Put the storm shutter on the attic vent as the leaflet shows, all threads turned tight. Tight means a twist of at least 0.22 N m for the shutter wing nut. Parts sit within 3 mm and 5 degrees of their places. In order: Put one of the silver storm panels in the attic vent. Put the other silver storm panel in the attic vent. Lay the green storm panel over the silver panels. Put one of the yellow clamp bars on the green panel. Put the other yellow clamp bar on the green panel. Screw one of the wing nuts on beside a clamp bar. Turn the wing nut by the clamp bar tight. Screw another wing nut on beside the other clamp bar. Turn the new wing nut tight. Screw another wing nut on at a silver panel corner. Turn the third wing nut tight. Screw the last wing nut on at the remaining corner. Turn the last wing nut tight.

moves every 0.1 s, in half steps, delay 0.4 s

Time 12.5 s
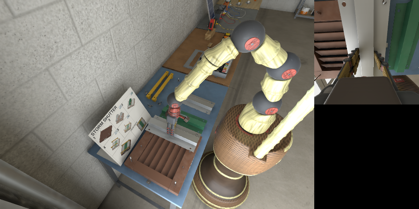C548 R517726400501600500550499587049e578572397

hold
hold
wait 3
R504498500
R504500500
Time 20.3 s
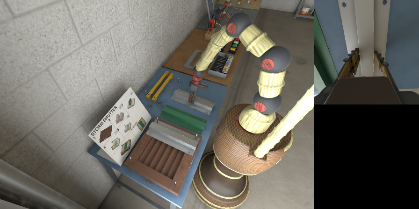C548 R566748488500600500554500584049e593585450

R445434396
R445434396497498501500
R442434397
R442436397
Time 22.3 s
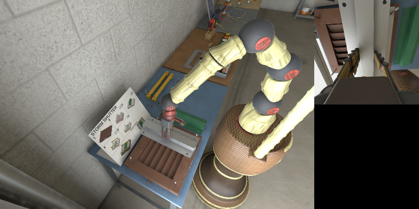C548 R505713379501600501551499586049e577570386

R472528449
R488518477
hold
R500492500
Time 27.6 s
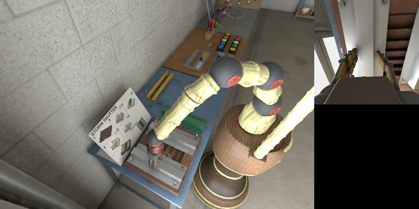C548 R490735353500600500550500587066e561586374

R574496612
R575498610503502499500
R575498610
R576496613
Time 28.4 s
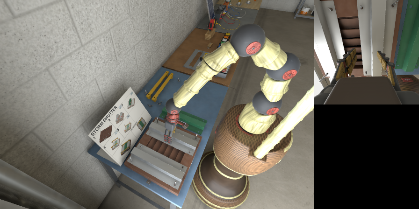C548 R517726395499600499550501586072e580571396

R572502611503502499500
R569510603
R553520579
R536526553
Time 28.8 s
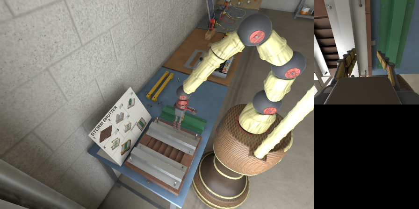C548 R533725419499600499550501586072e589568407

R517518527
R507504509
hold
hold
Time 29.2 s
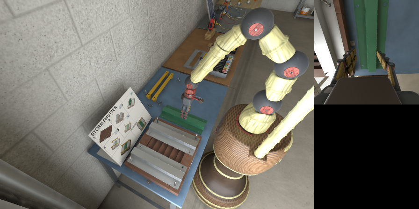C548 R545729438499600499551502586072e591569416

R487524510
R474550519
R473562521501500498500
R480556515500500500460
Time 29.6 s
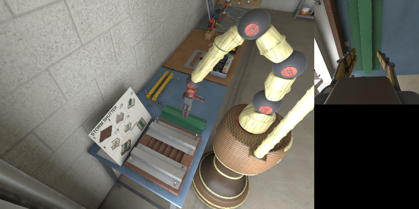C548 R546730440500600500551500586072e591569417

R491548505499500502460
R502540501501500503460
R504522500
R504506502500500500460
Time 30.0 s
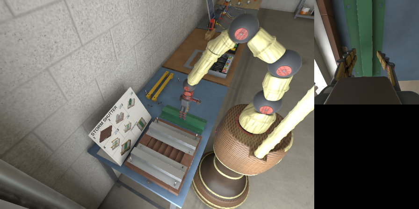C548 R541741443501600500551499586072e580579422

R501496503500500500460
R502496501500500500460
R502496501500500500490
R502496501500500500490
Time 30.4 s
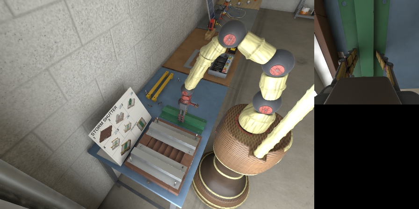C548 R540748443500600500551500586058e577583424

R502496501500500500490
hold
hold
R500468500
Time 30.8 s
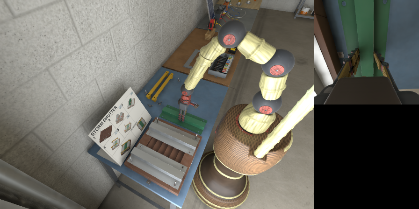C548 R541748443501600500551500586049e576583424

R498438495
R492402483
R486382466
R469384441
R455404418
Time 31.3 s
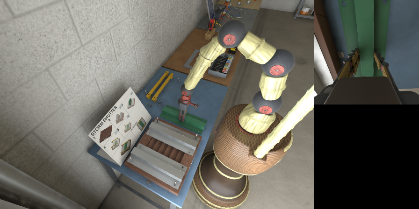C548 R540745443501600500551500586048e580579422

R444438398498498499500
R436464385
R435488378
R435500377
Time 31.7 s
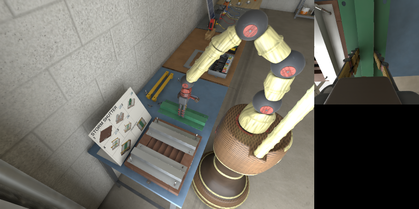C548 R536723434501600501551499586048e591566410

R437508377497498501500
R436512379
R438522382
R443532390
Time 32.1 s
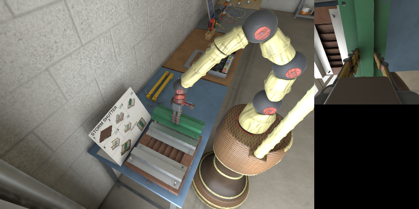C548 R522717410501600501551498586048e586567399

R459542419
R476542450
R492526479
R501506494
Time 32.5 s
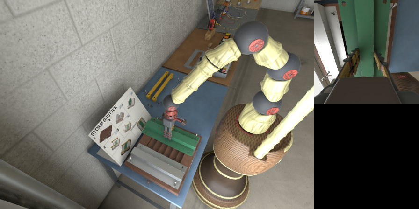C548 R508721385502600501550498587048e574574388

hold
hold
hold
hold
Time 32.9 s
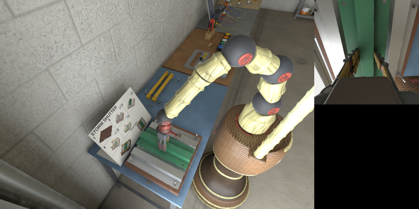C548 R503729376501600500550499587048e569578385

R500496500
hold
hold
hold
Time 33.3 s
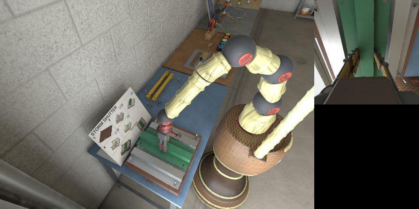C548 R503729375501600500550500587048e569578385

R504506502500498500500
R504518502
R504528502
R502532501500500500517
R504526502
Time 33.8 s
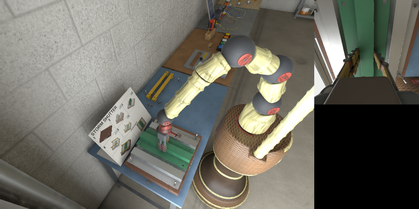C548 R503730375501600500549500587048e568579385

R504516502
R504504502
hold
hold
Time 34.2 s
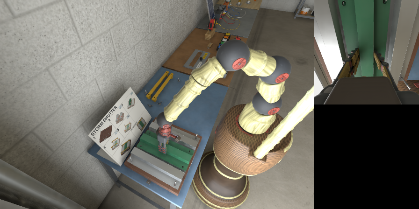C548 R503737376502600500549499587048e564583384

hold
hold
hold
hold
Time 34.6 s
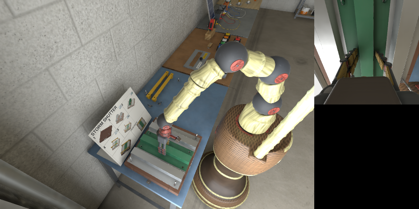C548 R503738376501600500549499587066e564584384

hold
R504496500
hold
R504496502
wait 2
R502466505499498502500
R502436516499496502500
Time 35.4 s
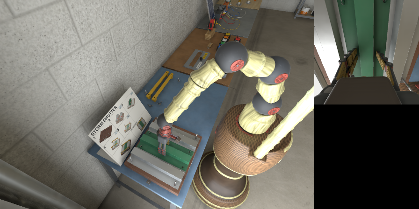C548 R503738376501600500549499587066e564584384

R501418548500488500500
R502424581500478500478
R498448610500472500500
R498474626500468500500
R499494630501466498500
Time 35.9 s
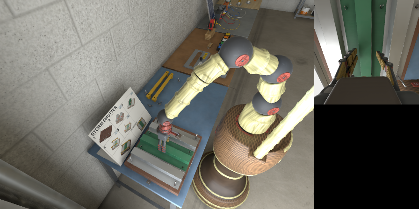C548 R503728380501600500545500589066e570577387

R498498632503464499500
R500500631502464501500
R500500631502466501500
R500500633502466501500
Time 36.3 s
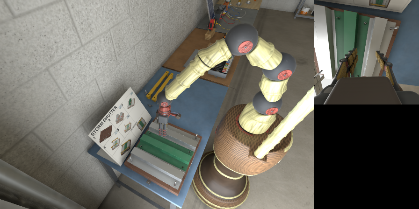C548 R503721405501600499524501597056e573574400

R500502633504464502500
R500502633504464502500
R500502633502466501500
R498500632502466501500
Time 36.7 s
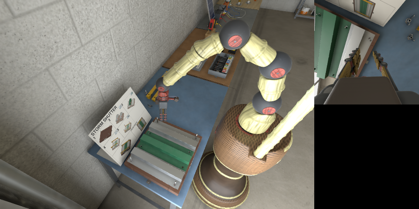C548 R502721432501600498499502600044e572576413

R500502633502464501500
R500502633502464501500
R500502633502464501500
R500500633504466502500
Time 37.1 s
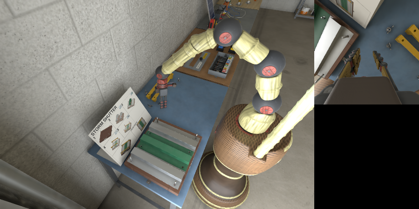C548 R502722460500600499474501597044e570581426

R500502633504466502500
R498500632502466501500
R498502632502464501500
R498502632502464501500
